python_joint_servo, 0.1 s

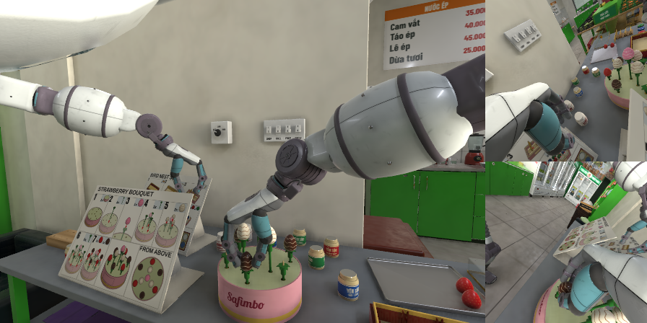R joints 104 55 -114 119 103 -36 -41, 510 -107 148, 2 2 -100, -1 100 2, 22, tips 22 37 152, 33 78 154, 9 80 153. L joints 112 54 -111 103 88 -38 6, 717 188 248, 0 0 -100, -71 70 0, 30, tips 21 -33 153, 34 -84 155, 9 -84 155. Torso joints 536. Base. Camera 34 -296 417, 92 37 -9, 37 -93 -2
right.servo_j([1.816, 0.963, -1.993, 2.072, 1.791, -0.627, -0.715])
right.gripper.move(0.022)
right.move_thumb(0.022, 0.037, 0.152)
right.move_index(0.033, 0.078, 0.154)
right.move_middle(0.009, 0.080, 0.153)
left.servo_j([1.959, 0.941, -1.930, 1.800, 1.535, -0.670, 0.101])
left.gripper.move(0.030)
left.move_thumb(0.021, -0.033, 0.153)
left.move_index(0.034, -0.084, 0.155)
left.move_middle(0.009, -0.084, 0.155)
torso.move(0.536)
base.move(0.000, 0.000, 0.000)

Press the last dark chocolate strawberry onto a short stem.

right.servo_j([1.805, 0.959, -1.997, 2.063, 1.785, -0.622, -0.720])
right.gripper.move(0.007)
right.move_thumb(0.022, 0.051, 0.149)
right.move_index(0.032, 0.071, 0.152)
right.move_middle(0.008, 0.073, 0.151)
left.servo_j([1.961, 0.940, -1.928, 1.798, 1.537, -0.671, 0.099])
left.gripper.move(0.031)
left.move_index(0.034, -0.083, 0.155)
left.move_middle(0.009, -0.083, 0.155)
